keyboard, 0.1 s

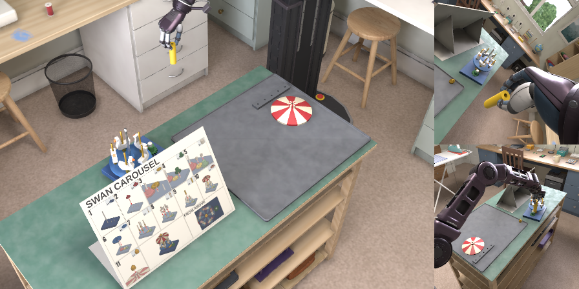R -144 1080 1433, -4 100 -1, -73 -3 -68, 15, tips 13 25 104, 20 53 105, 6 54 105, -8 35 49, -18 34 44. Base. Camera 2197, 0 74 68, 100 0 0

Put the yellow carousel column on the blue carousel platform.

> d1 s1 x15 B -3 -3 0.3
